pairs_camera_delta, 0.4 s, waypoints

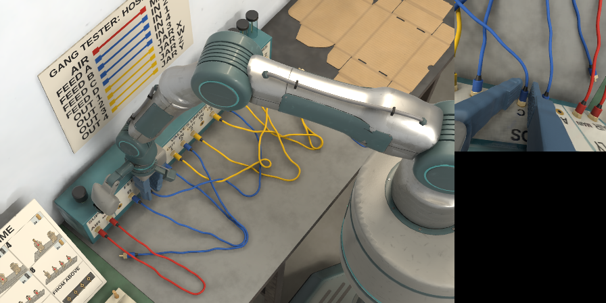R -199 103 1623, -1 55 83, -64 63 -43, 16. Camera 1502, -3 -50 -87

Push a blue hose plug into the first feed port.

position x=+4 y=+21 z=-43 rotation rx=-2.7 ry=-3.4 rz=-1.3 grip=+4
